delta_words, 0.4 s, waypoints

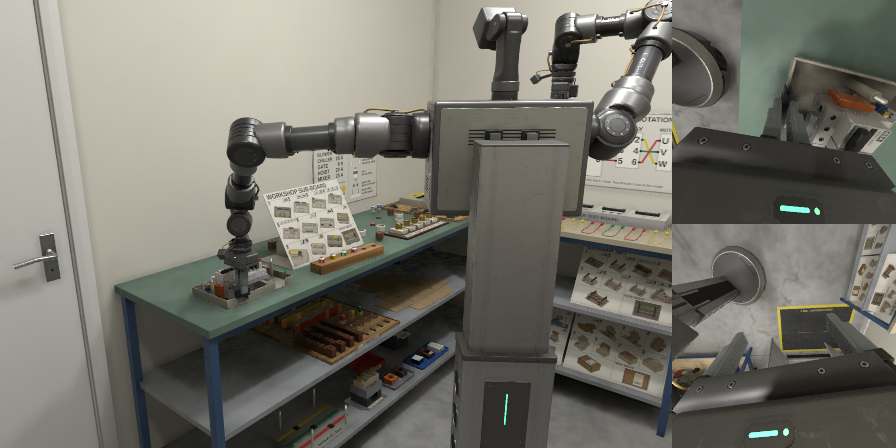R 694 104 1620, 0 100 0, 50 0 86, 110. L -294 586 1462, -2 100 -3, -76 0 65, 9. Base. Camera 635, 0 25 97, 100 1 0

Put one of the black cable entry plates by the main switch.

R right 0 L left 1 down 3 tipaway 2 tipright 1 close 9 B500500500
